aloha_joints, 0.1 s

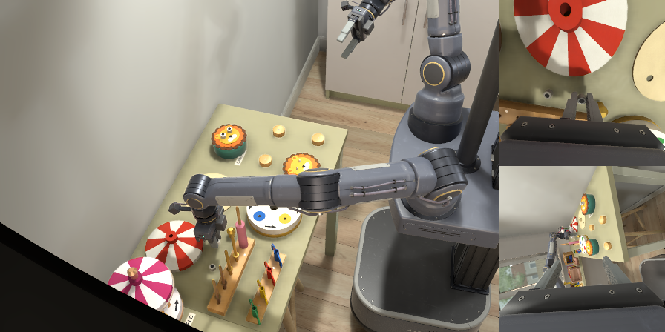R joints 34 14 -16 112 52 83 128, 371 -292 223, 39 85 -34, -14 -31 -94, 80. L joints 26 63 29 47 133 -77 1, 621 376 34, -5 0 -100, 0 -100 0, 17. Torso joints 446. Camera 210 1127 1336, 23 -61 -76, -96 -25 -8
[0.460, 1.103, 0.503, 0.818, 2.318, -1.341, 0.011, 0.15, 0.598, 0.240, -0.276, 1.963, 0.903, 1.457, 2.238, 0.72, 0.446]

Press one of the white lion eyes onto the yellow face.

[0.411, 1.059, 0.519, 0.796, 2.331, -1.420, 0.030, 0.11, 0.598, 0.240, -0.276, 1.963, 0.903, 1.457, 2.238, 0.72, 0.446]
